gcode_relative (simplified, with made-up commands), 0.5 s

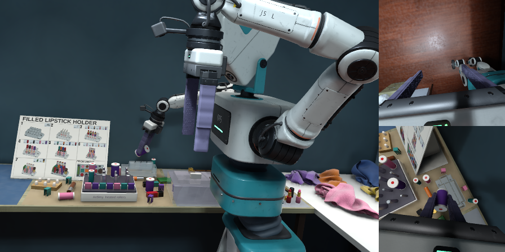R 338 -679 923, 32 -19 -93, -52 -85 -1, 35. L 305 398 1242, 0 0 -100, 0 -100 0, 128. Base. Camera 447 1082 1390, -18 -97 -18, -98 17 9

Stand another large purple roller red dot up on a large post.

T1 G91 G1 X62.1 Y63.8 Z21.2 A8.3 B14.5 C32.7 S0.1
